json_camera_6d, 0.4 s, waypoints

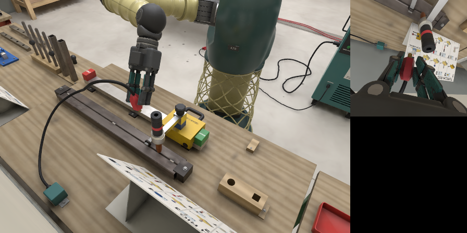R -110 -57 702, -18 97 13, 88 22 -42, 30. Base. Camera 1611, 1 -70 -71
{"arm": {"position": [-0.110, -0.057, 0.702], "rotation": [0.439, -0.043, 0.897, 0.880, 0.219, -0.420], "gripper": 0.030}, "base": [0.000, 0.000, 0.000]}

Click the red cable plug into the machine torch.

{"arm": {"position": [-0.057, -0.063, 0.694], "rotation": [0.228, 0.002, 0.974, 0.951, 0.212, -0.223], "gripper": 0.020}, "base": [0.000, 0.000, 0.000]}
